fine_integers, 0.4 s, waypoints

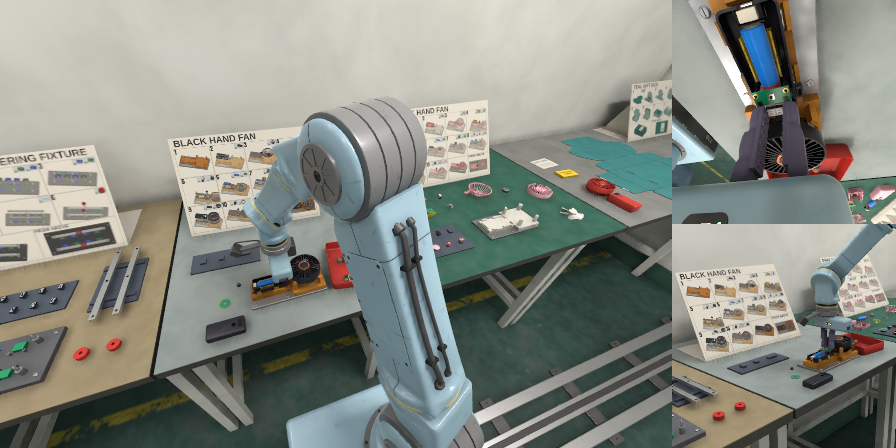R 462 157 60, 2 1 -100, 100 0 2, 15. Base. Camera 20 158 585, 71 -24 -66, -32 -95 0
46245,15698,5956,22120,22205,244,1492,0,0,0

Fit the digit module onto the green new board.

46240,15691,5862,22164,22227,56,2992,0,0,0
